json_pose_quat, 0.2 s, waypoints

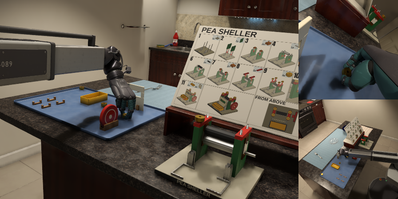R 711 216 19, -1 2 -100, -4 -100 -2, 17, tips 15 32 122, 23 63 123, 6 64 123, -8 28 69, -16 29 62. Base. Camera 88 -548 381, 67 69 -29, 73 -68 7
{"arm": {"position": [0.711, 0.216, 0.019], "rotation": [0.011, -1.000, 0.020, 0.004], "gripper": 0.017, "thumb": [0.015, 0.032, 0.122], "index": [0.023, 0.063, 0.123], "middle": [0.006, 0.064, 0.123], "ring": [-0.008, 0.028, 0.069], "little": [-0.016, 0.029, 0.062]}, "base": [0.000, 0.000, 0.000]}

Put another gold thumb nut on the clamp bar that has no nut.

{"arm": {"position": [0.710, 0.216, 0.024], "gripper": 0.002, "thumb": [0.017, 0.052, 0.114], "index": [0.022, 0.053, 0.120], "middle": [0.006, 0.053, 0.118], "ring": [-0.008, 0.028, 0.067], "little": [-0.015, 0.030, 0.064]}}
